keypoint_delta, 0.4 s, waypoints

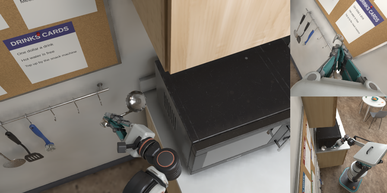R -164 890 425, -69 23 68, 49 -54 68, 3. Camera 2113, -6 87 49, 100 6 0

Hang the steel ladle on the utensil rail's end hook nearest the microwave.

R475574534528513522533529515
